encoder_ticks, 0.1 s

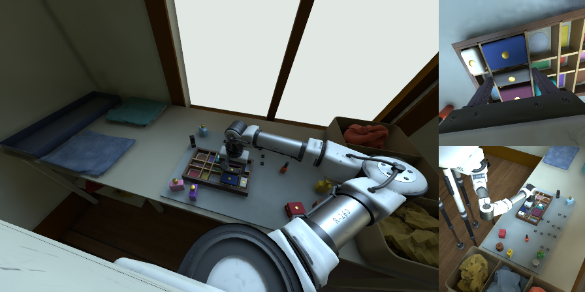R joints 54 96 -97 127 -89 81 -106, 618 61 64, -1 1 -100, 2 100 1, 82. Torso joints 611. Base. Camera 247 21 622, 65 18 -74, 26 -97 0
2662,3138,945,3493,1035,2966,837,82,611,0,0,2048

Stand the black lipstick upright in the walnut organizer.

2662,3156,977,3490,1069,2982,836,82,611,0,0,2048
